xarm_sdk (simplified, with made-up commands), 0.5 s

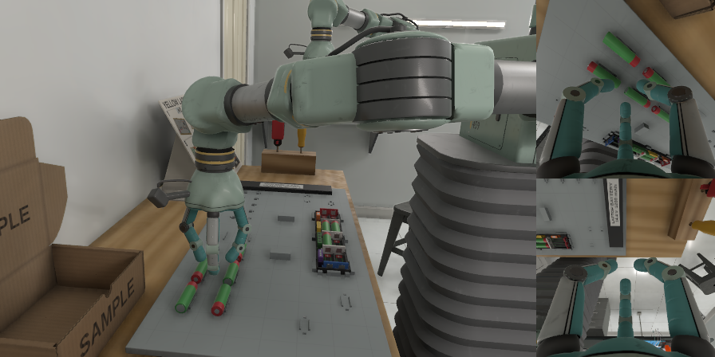R 426 -385 290, 0 0 -100, -49 -87 0, 28, tips 0 -22 147, 20 11 147, -19 11 147. L 585 242 72, 0 0 -100, 93 -36 0, 38, tips 0 27 146, 23 -14 147, -23 -14 147. Base. Camera 450 828 376, 9 -96 -27, -99 -10 3
right.set_servo_cartesian([425.7, -385.4, 289.9, -180.0, 0.0, -29.6])
right.set_gripper_position(169)
right.move_thumb(0.0, -22.1, 146.6)
right.move_index(19.6, 10.9, 146.9)
right.move_middle(-19.2, 10.7, 146.5)
left.set_servo_cartesian([585.5, 242.4, 71.6, 179.9, -0.2, 69.0])
left.set_gripper_position(225)
left.move_thumb(0.0, 26.6, 146.5)
left.move_index(23.3, -13.6, 146.9)
left.move_middle(-23.3, -13.7, 146.9)
base.move(0.0, 0.0, 0.0)

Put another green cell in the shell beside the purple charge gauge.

right.set_servo_cartesian([425.8, -385.3, 289.9, -180.0, 0.1, -29.6])
right.set_gripper_position(168)
right.move_index(18.9, 10.9, 146.1)
right.move_middle(-19.6, 10.8, 146.6)
left.set_servo_cartesian([613.8, 278.4, 62.1, 180.4, 0.0, 90.4])
left.set_gripper_position(226)
left.move_index(23.8, -14.3, 146.8)
left.move_middle(-23.0, -13.5, 146.8)
base.move(0.1, -0.1, 0.0)
